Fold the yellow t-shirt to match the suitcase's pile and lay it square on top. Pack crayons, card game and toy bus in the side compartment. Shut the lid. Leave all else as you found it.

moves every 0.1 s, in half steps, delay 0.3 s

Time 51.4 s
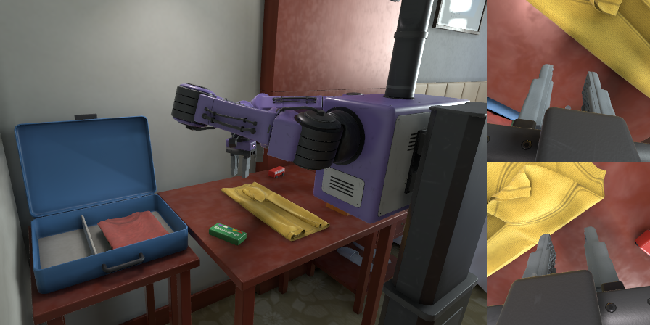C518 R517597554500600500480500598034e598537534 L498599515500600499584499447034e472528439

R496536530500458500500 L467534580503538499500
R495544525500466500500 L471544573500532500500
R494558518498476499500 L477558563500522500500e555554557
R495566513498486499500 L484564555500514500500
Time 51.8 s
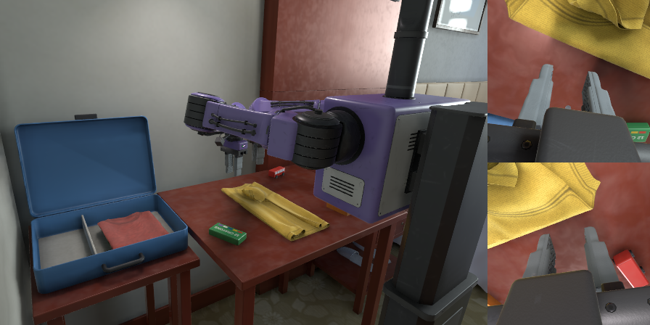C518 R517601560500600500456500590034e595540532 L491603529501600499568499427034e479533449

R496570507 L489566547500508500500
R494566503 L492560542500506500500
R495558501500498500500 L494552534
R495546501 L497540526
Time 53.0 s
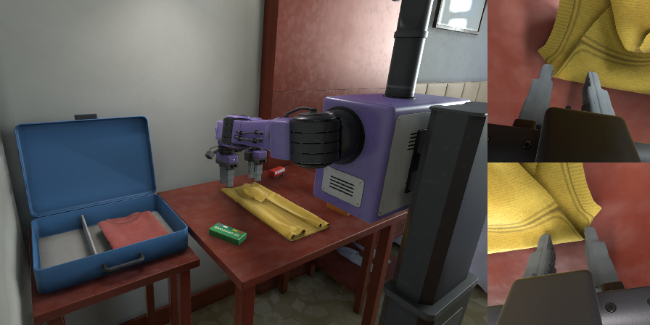C518 R515621563502600497443503582034e582549518 L486621544501600498557498418034e498547465

R500516500e510520510 L500516500e498520499
R500530500e508534509 L500530500e498534499
R500538500e503540502 L499538502e500540500
R500534500e503534499 L499534502e503534499
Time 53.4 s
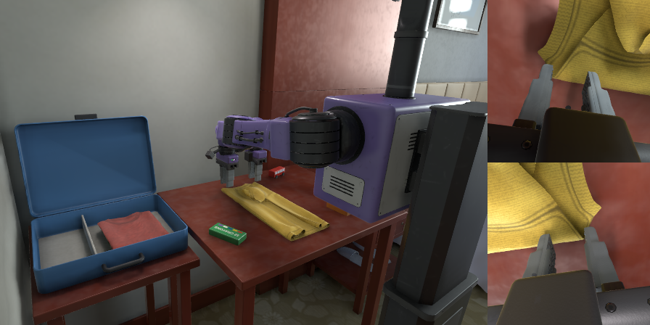C518 R515621563502600498443503582034e583550519 L486621544501600498557497418034e498548465

L500520500
hold
hold
R500500500
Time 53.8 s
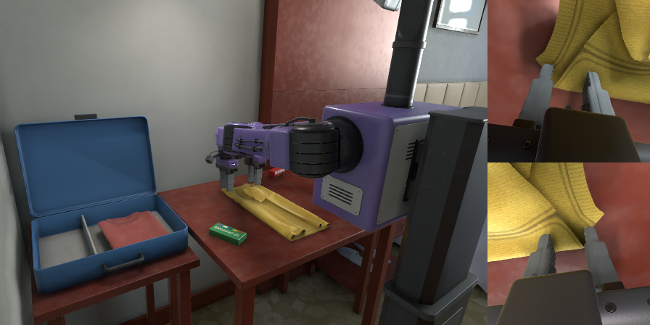C518 R515627563502600497444503582034e583556519 L486627545501600498557497418034e498554465

hold
hold
hold
R499506497498500503500 L500506500
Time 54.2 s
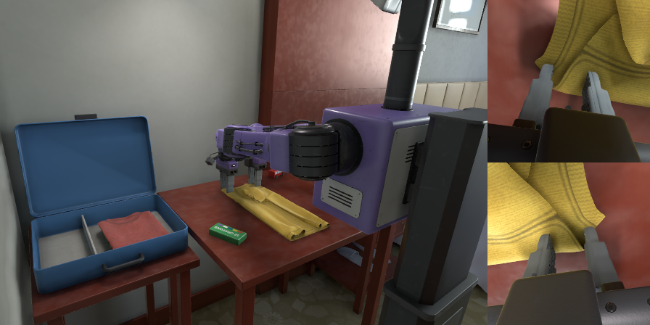C518 R515627563502600497444503582034e583556519 L486627544501600498557497418034e498554465

R500512496497500505500 L500512500
R502514497497500505500 L500514500
hold
hold
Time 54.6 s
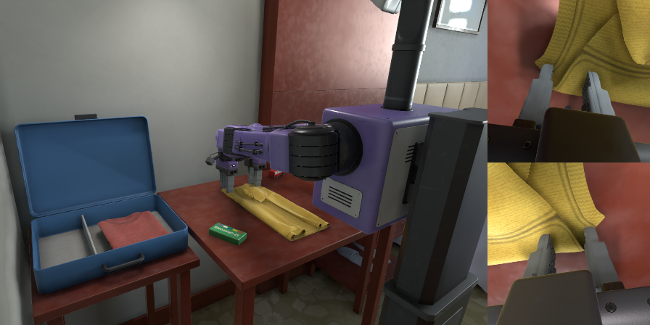C518 R515627563501600497443503582034e584556520 L486627544501600498557497418034e499554465

R500506500499500502500
hold
hold
hold
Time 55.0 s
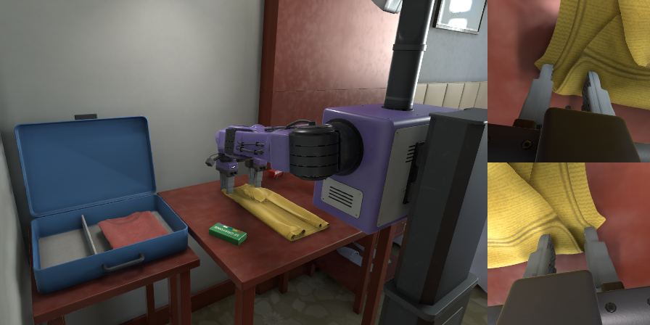C518 R515628563499600496443503582034e586557522 L486628544501600498557497418034e499554465

hold
R502506497500500500490 L502506497500500500490
R504506493 L504506493
hold
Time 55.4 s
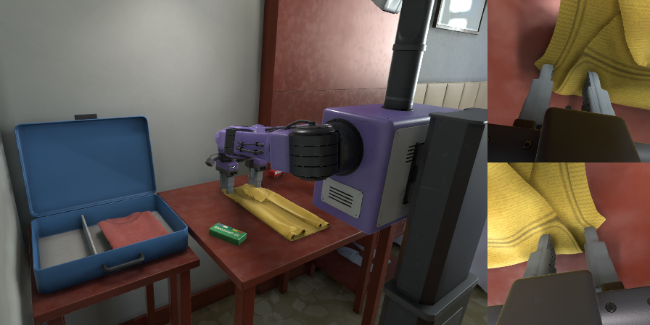C518 R515628563498600496443503582034e587557523 L486628544501600498557497418034e499554465

L502506497
hold
hold
hold
